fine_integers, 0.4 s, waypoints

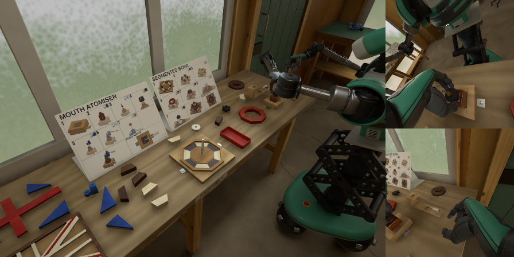R 573 -188 129, -10 64 -76, 99 15 0, 16, tips 15 26 125, 15 69 126, 6 44 74, -10 40 66, -21 39 60. L 509 59 94, -1 0 -100, 82 57 -1, 33, tips 15 -21 124, 24 -69 125, 6 -69 125, -10 -43 56, -22 -42 51. Base. Camera -19 1269 789, 56 -54 -63, -69 -73 1
57258,-18773,12923,-16570,-19277,-6099,1563,1531,2555,12452,1531,6860,12560,630,4376,7402,-968,4009,6616,-2120,3948,5965,50939,5934,9410,-14569,-27668,43,3302,1515,-2096,12431,2408,-6926,12523,567,-6869,12515,-1023,-4308,5614,-2189,-4156,5107,0,0,0

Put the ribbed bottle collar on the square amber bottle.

57262,-18758,12844,-16573,-19272,-6087,1542,1546,2548,12454,1520,6832,12554,620,4311,7370,-972,4001,6617,-2096,3968,5958,50993,6004,9338,-3991,-31078,112,4350,1530,-1735,12431,2402,-7480,12517,568,-7538,12509,-1023,-4308,6014,-2189,-4056,5408,2,-7,0
